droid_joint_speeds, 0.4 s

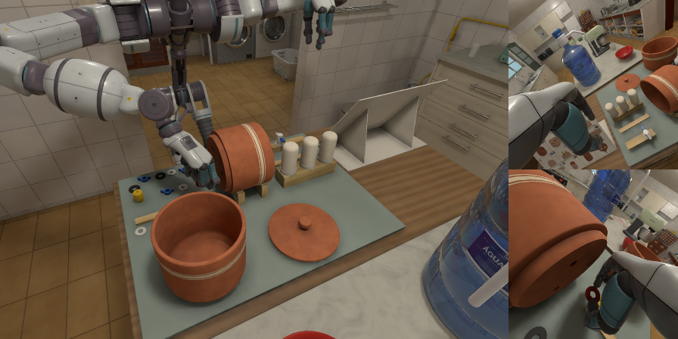R joints 119 53 -109 118 51 -50 57, 701 -141 84, 5 -1 -100, 91 40 4, 17, tips 24 32 134, 26 83 136, 9 55 81. L joints 151 80 -95 133 86 -85 53, 535 325 398, 0 0 -100, -100 0 0, 21, tips 21 -30 153, 23 -86 155, 8 -55 93. Torso joints 463. Base. Camera 1314 -276 656, -68 35 -64, 44 90 2

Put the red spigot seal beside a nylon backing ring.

[-0.18, -0.01, -0.03, 0.08, -0.25, -0.03, 0.23, 0.89, 0.000, 0.000, 0.000, 0.000, 0.000, 0.000, 0.000, 0.000, 0.000, 0.00, 0.00, 0.00, 0.00, 0.00, 0.00, 0.00, 0.83, 0.000, 0.000, 0.000, 0.000, 0.000, 0.000, 0.000, 0.000, 0.000, -0.001, 0.000, 0.000, 0.000]
